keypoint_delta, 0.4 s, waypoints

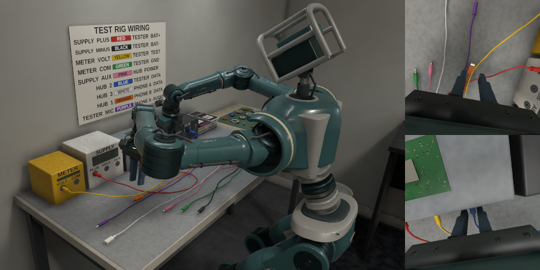R -124 544 1235, -14 98 11, 59 0 81, 20. L -183 538 920, -11 99 -13, -78 0 62, 27. Base. Camera 611, 2 38 92, 100 -4 0

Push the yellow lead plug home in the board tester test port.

R485474454502499504497499496 L500500500
